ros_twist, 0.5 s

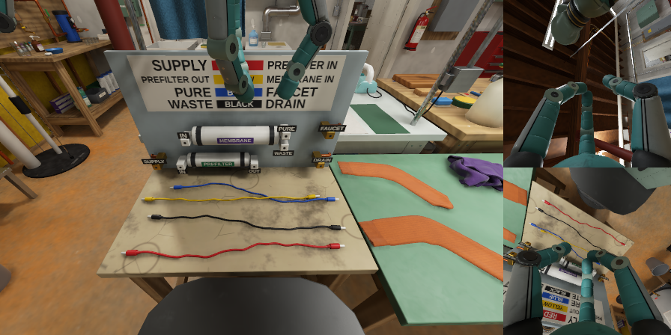R 313 3 460, 0 0 -100, 0 100 0, 19, tips 0 -36 147, 7 5 147, -7 5 147. L 325 222 586, 39 -76 52, 40 -37 -84, 19, tips 0 36 147, 8 -4 147, -8 -4 147. Base. Head 0 41. Camera 108 2 527, 75 0 -66, 0 -100 0

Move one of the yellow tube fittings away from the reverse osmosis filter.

right_twist: {linear: {x: 0.000, y: 0.000, z: 0.000}, angular: {x: 0.00, y: 0.00, z: 0.00}}
right_gripper: {position: 0.018}
right_thumb: {thumb_x: 0.000, thumb_y: 0.000, thumb_z: 0.000}
right_index: {index_x: 0.000, index_y: 0.000, index_z: 0.000}
right_middle: {middle_x: 0.000, middle_y: 0.000, middle_z: 0.000}
left_twist: {linear: {x: 0.101, y: 0.079, z: -0.078}, angular: {x: 0.41, y: -0.01, z: 0.72}}
left_gripper: {position: 0.018}
left_thumb: {thumb_x: 0.000, thumb_y: 0.000, thumb_z: 0.000}
left_index: {index_x: 0.000, index_y: 0.000, index_z: 0.000}
left_middle: {middle_x: 0.000, middle_y: 0.000, middle_z: 0.000}
cmd_vel: {linear: {x: 0.000, y: 0.000}, angular: {z: 0.000}}
head: {pan: 0.00, tilt: 0.00}
